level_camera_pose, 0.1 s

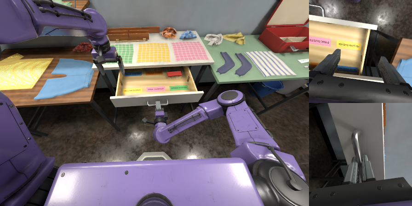R 22 562 339, -7 21 98, -2 -98 21, 12. L -218 375 426, 0 100 0, -100 0 -3, 94. Base. Camera 599, 0 85 53, 100 0 0
R506641335493521598498402521012 L445594356500600500400500497094 B500500500

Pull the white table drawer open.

R506641335493521598498402521008 B495500500
